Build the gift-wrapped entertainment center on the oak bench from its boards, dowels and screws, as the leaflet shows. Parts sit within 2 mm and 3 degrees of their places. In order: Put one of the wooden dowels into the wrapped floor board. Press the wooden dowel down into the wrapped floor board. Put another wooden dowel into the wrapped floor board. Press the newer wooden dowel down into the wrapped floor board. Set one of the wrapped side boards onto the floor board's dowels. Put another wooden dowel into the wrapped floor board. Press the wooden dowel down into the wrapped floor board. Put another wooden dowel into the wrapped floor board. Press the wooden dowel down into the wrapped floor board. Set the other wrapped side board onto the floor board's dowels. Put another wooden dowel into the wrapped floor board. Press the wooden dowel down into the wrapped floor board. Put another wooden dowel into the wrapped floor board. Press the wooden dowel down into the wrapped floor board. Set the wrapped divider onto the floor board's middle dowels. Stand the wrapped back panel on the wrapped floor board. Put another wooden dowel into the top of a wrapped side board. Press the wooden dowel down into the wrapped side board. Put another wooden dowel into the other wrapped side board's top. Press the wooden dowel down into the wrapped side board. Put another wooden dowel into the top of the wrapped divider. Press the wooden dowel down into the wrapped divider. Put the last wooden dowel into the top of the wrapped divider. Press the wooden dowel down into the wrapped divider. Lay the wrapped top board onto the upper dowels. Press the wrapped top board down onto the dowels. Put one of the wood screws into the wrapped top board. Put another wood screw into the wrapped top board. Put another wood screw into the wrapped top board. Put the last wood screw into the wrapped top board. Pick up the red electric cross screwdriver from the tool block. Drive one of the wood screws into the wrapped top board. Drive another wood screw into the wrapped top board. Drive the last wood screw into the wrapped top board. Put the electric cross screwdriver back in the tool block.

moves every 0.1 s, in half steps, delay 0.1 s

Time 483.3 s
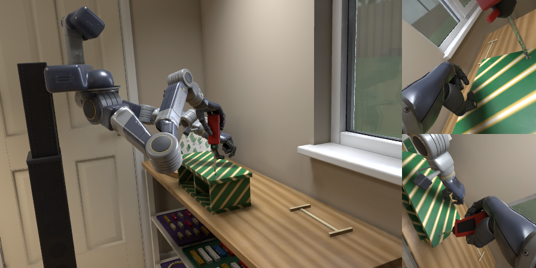C511 R506557578519598499559490580035t499520622i522566624m506574626r488579622l473568609e470555496 L522593611529595492415530544008t518470607i518436608m506457574r490460566l478461559e430552683

Rt506525495i499492498
Rt506524495m499491498
Ri500493498
Rt506523496
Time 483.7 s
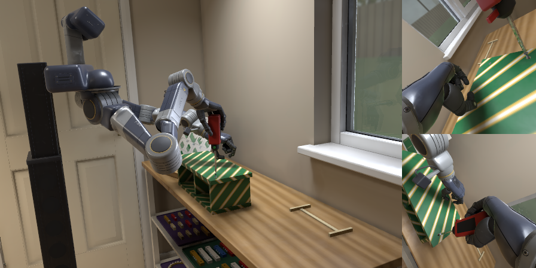C511 R506557578519598499559490580036t500520623i522566625m506574626r488578622l473568609e470555496 L522593611529595492415530544008t518470607i518436608m506457574r490460566l478461559e430552683

Rr500497499
Ri499493498
R494498501
R494500501t505522495r501498500
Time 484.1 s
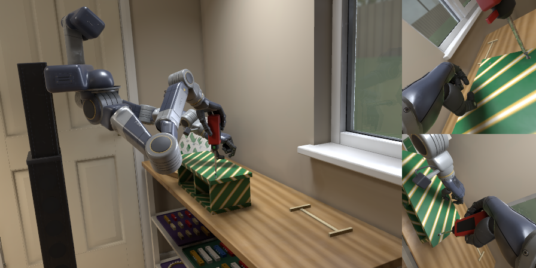C511 R506557578519598499559490580036t501520623i522567625m506575626r488578622l473568609e470555496 L522593611529595492415530544008t518470607i518436608m506457574r490460566l478461559e430552683

R496502501t505521496
R498504500
Rt504524495i499491498
Rt503525494i499490497m500490497
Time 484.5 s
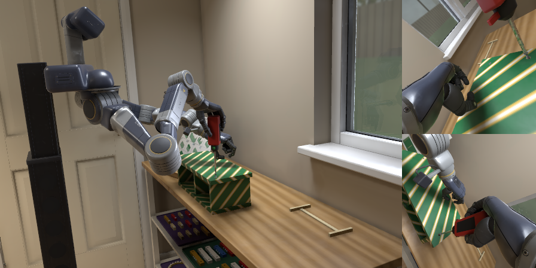C511 R506558578519598499559490580036t502520623i522567625m506575626r489579622l473568609e469556496 L522593611529595492415530544008t518470607i518436608m506457574r490460566l478461559e430552683

hold
hold
R496502501
R496506501
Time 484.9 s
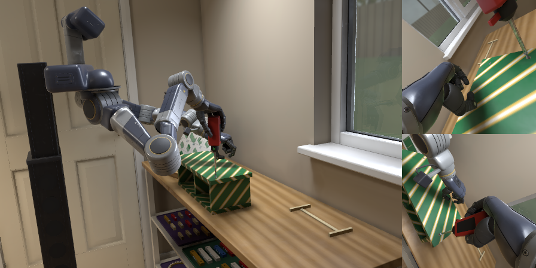C511 R506558578519598499559490580036t500520623i522567625m506575626r489579622l473568609e469556496 L522593611529595492415530544008t518470607i518436608m506457574r490460566l478461559e430552683

R496508501
R496512501t505526494
R498512500t505527494m499490497
Rt506528493m499490497
